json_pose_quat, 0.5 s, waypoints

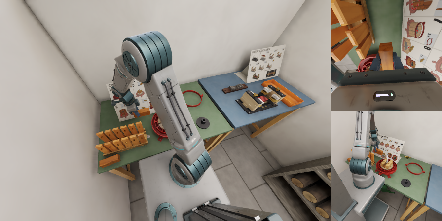R 470 166 158, -2 -19 -98, 100 -4 -1, 33. Base. Camera -6 127 763, 57 -19 -80, -32 -95 0
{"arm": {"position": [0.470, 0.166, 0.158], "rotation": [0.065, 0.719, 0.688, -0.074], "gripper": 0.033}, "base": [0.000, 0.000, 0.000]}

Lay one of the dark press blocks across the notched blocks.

{"arm": {"position": [0.436, 0.035, 0.184], "rotation": [0.071, 0.712, 0.695, -0.071], "gripper": 0.023}, "base": [0.000, 0.000, 0.001]}
